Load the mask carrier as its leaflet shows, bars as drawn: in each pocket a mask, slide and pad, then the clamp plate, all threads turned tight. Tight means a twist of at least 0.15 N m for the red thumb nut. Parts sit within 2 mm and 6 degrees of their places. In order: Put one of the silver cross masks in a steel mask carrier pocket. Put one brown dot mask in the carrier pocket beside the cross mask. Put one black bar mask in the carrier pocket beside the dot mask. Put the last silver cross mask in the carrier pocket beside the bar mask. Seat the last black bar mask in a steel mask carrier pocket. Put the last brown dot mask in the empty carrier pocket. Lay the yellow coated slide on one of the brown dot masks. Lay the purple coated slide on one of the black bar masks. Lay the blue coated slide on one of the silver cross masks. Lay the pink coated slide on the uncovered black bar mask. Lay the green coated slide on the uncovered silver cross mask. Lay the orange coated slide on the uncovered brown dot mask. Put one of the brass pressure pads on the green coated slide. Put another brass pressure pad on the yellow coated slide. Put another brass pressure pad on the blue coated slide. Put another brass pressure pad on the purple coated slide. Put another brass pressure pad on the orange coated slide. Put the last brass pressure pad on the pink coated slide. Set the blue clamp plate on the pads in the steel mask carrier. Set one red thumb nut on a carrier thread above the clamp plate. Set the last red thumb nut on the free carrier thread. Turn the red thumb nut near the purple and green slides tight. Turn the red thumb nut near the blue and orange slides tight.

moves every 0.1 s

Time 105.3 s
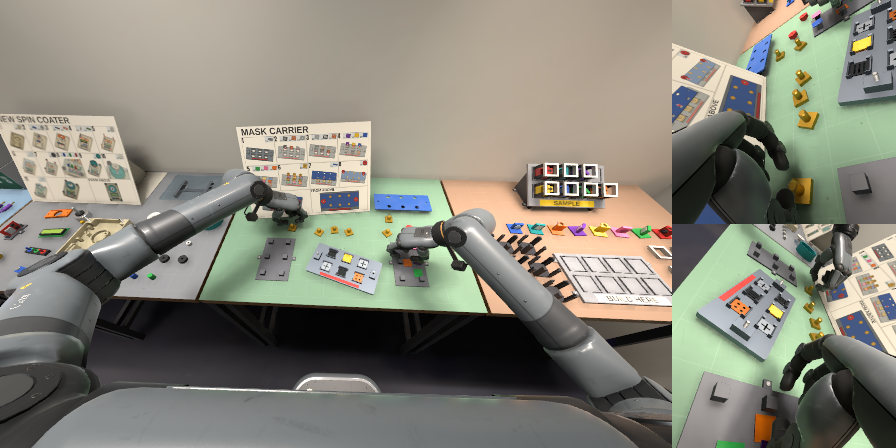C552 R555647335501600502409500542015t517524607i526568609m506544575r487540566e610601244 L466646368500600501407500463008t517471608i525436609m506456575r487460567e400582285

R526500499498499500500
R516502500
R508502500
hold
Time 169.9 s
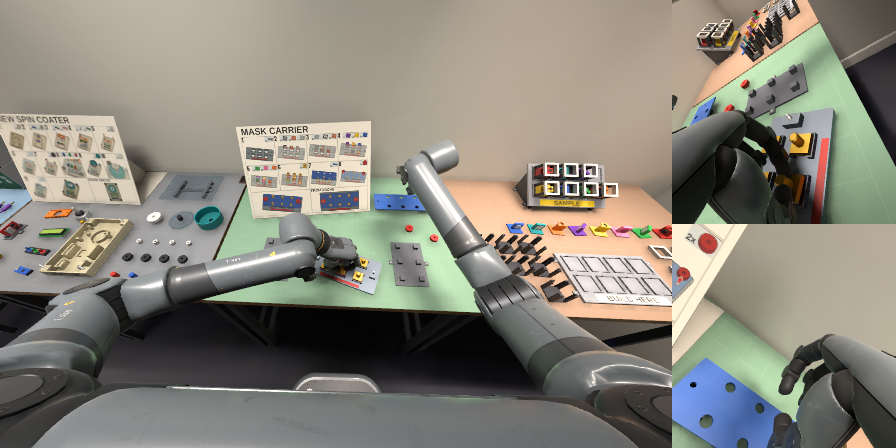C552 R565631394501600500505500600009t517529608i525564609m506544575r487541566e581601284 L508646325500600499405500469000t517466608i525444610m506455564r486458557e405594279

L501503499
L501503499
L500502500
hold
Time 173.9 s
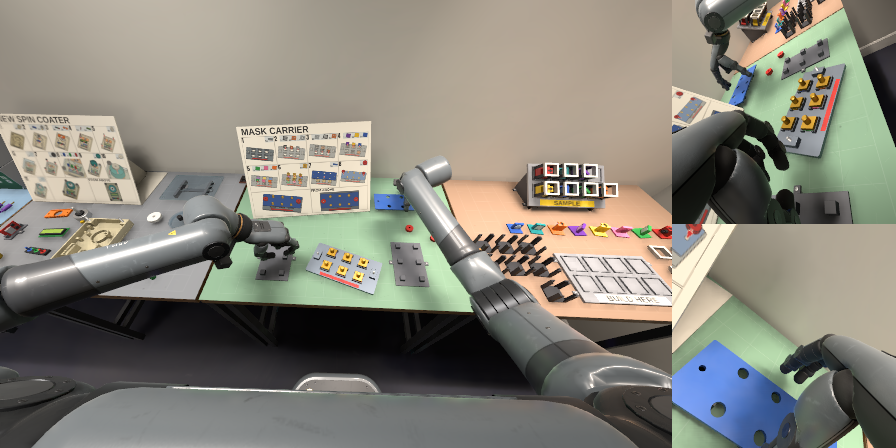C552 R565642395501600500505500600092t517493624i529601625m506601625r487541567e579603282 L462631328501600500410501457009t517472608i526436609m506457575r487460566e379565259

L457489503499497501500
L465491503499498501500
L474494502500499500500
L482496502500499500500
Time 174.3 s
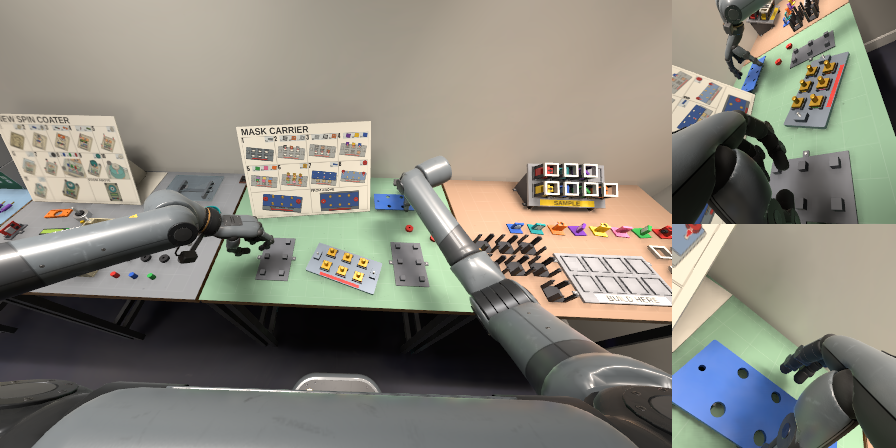C552 R565643395501600500505500600092t517493624i529601625m506601625r487541567e579603282 L448628329501600500411501454009t517472608i526436609m506457575r487460566e376551253

L489497501
hold
hold
hold
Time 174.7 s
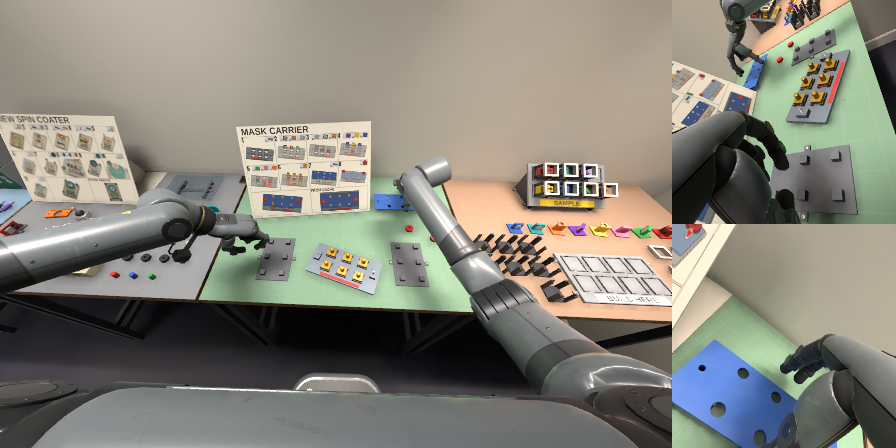C552 R565643395501600500505500600092t517493624i529601625m506601625r487541567e579603282 L446627330501600500411500454009t517472608i526436609m506457575r487460566e376548252

Re510495501
Re520489502
Re524485503
R500500499e524483504
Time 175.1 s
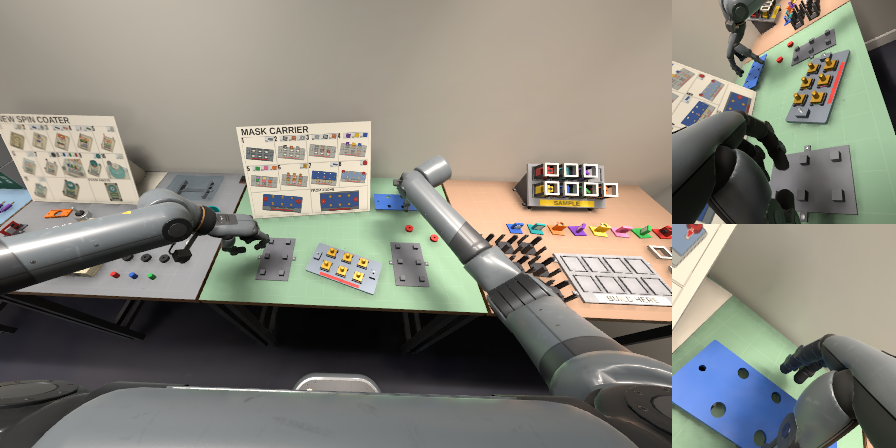C552 R565643395501600500505500600092t517493624i529601625m506601625r487541567e586599283 L446627330501600499411500454009t517472608i526436609m506457575r487460566e376548252

R500500499e522482504
R500501499e520480505
Re515483505
hold
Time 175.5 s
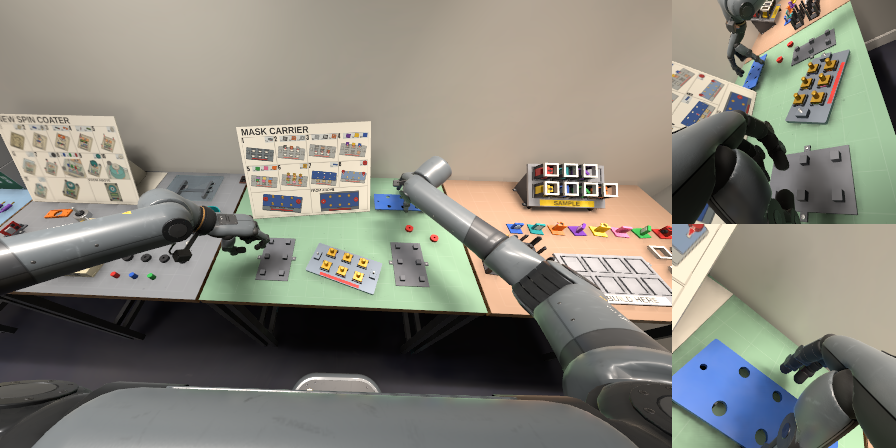C552 R565643395501600501505499600092t517493624i529601625m506601625r487541567e594591285 L446628330501600499411500454009t517472608i526436609m506457575r487460566e376548252

hold
hold
R500504499499500501500
R500509499
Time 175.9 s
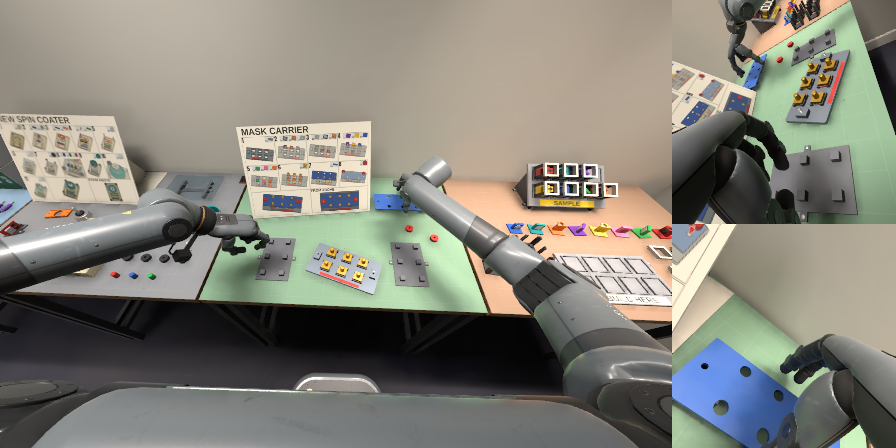C552 R565643395500600500505500600092t517493624i529601625m506601625r487541567e595591285 L446628330501600499411500454009t517472608i526436609m506457575r487460566e376548252

R500511499
R500510500t500502500i500496500m500497500
R500507500t500504500i499494500m500495500
R500504500t500505500m500495500
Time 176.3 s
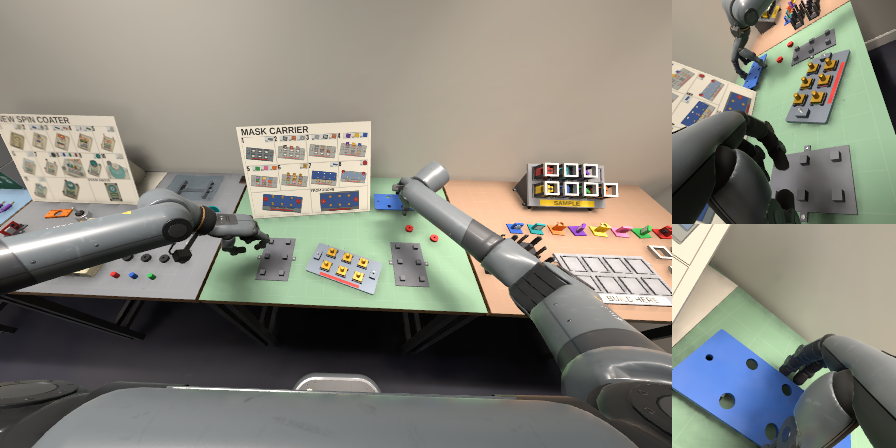C552 R565648394500600499505501600085t517496624i528596625m506598624r487541567e593592285 L446628330500600499411500454009t517472608i526436609m506457575r487460566e376548252

Rt500504500i500495500m500495500
R500500500t500504500i499495500m500495500
Rt500504500i500499500m500495500
Rt500504500m500495500
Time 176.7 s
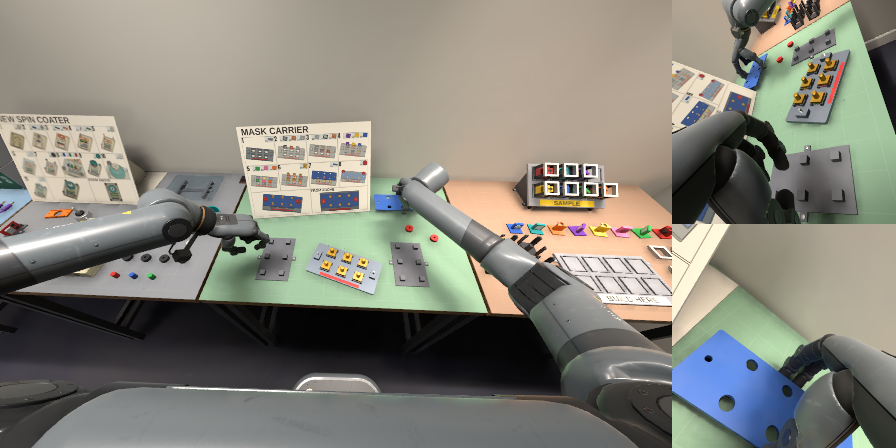C552 R565648394500600500505500600076t517500624i528593625m506592624r487541567e593593285 L446628330500600499411500454009t517472608i526436609m506457575r487460566e376548252

Rt500499500m500495500
Rt500505501i500495501m500497500r500500499
Rt500513501i499491501m500494500r500500497
Rt501521500i499489500m500492499
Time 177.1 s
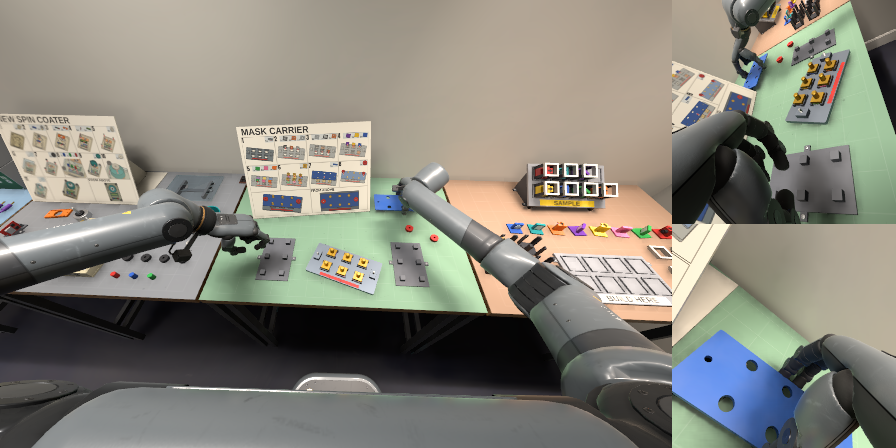C552 R565648394500600500505500600074t517501624i528591625m506591625r487541565e593593285 L446628330500600499411500454009t517472608i526436609m506457575r487460566e376548252

Rr500500497
Rr500500497
R500498500r500500497
R500492499r500500497
R499485497500501500500r500500497
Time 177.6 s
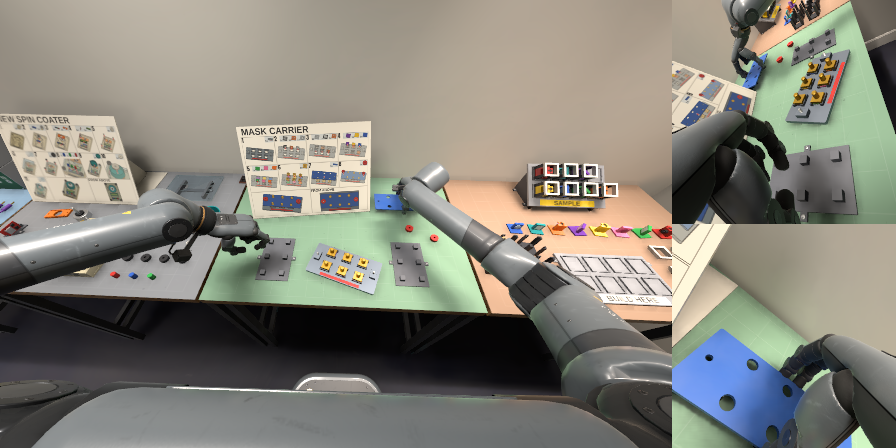C552 R565647394500600500505500600073t517502624i528591625m506591624r487541561e594592284 L446628330500600499411500454009t517472608i526436609m506457575r487460566e376548252

R496479488500502500500
R492477476500503500500r500501497
R490482464500505500500
R487491455500505500500e517508474
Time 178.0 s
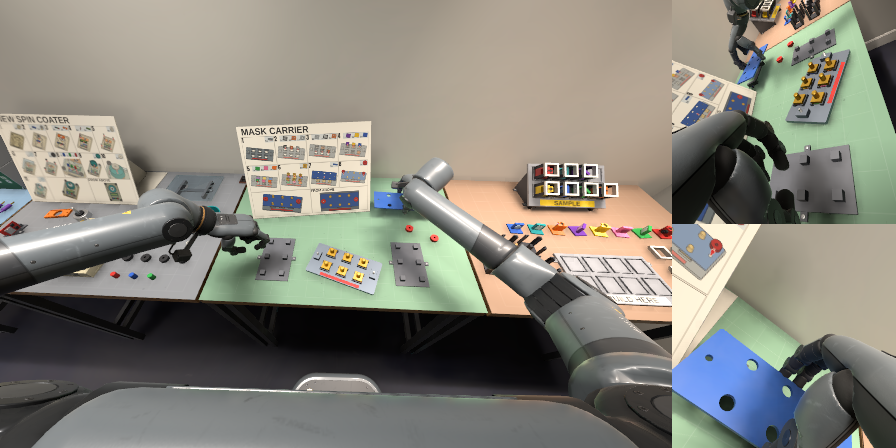C552 R562638385500600500510500599073t517502624i528591625m506591624r487542558e599594278 L446628330501600499411500454009t517472608i526436609m506457575r487460566e376548252

R485497452499505500500m500491500r500501499e515509473
R484499452499505500500e512510473
R482500453499505500500e508510474
R480501453499505500500e504510477
